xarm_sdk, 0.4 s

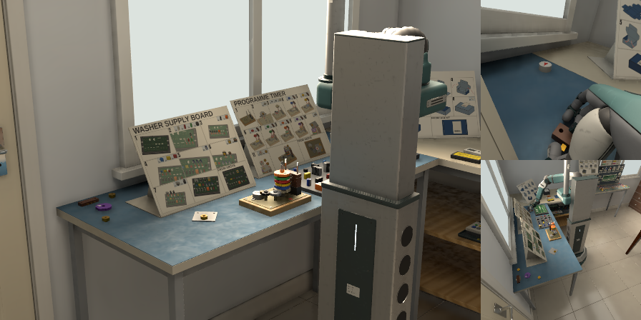R 496 531 782, -13 48 -87, 97 24 0, 23, tips 17 21 106, 17 73 107, 6 44 74. Base. Camera -1761 -1083 1625, 68 66 -31, 69 -72 -1
arm.set_servo_cartesian([495.7, 530.5, 781.6, -179.7, -29.8, 104.0])
arm.set_gripper_position(202)
arm.move_thumb(16.6, 20.6, 106.2)
arm.move_index(16.7, 73.0, 107.3)
arm.move_middle(6.4, 43.6, 74.3)
base.move(0.0, 0.0, 0.0)

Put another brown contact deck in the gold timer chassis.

arm.set_servo_cartesian([495.9, 530.4, 777.0, -180.2, -30.1, 104.2])
arm.set_gripper_position(204)
arm.move_thumb(17.0, 20.3, 106.2)
arm.move_index(16.7, 73.1, 107.2)
arm.move_middle(6.4, 43.7, 74.7)
